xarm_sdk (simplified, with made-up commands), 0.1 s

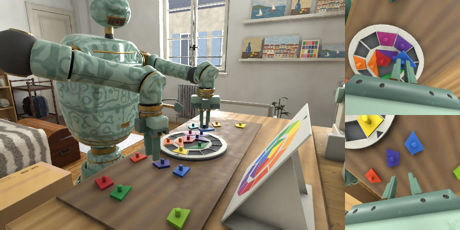R 471 -253 873, 0 0 -100, 89 -46 0, 32. L 526 56 880, -1 0 -100, 94 35 -1, 11. Base. Camera 782 -724 1143, -44 86 -26, 89 46 -1
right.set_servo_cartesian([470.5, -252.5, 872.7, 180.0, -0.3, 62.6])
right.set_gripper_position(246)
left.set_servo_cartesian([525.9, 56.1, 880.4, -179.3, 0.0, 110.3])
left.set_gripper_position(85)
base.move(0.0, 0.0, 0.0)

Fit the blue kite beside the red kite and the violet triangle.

right.set_servo_cartesian([459.3, -322.1, 871.6, 180.0, 0.4, 85.3])
left.set_servo_cartesian([524.6, 14.1, 877.7, -179.4, 0.3, 121.9])
left.set_gripper_position(0)
base.move(-0.1, 0.0, 0.0)
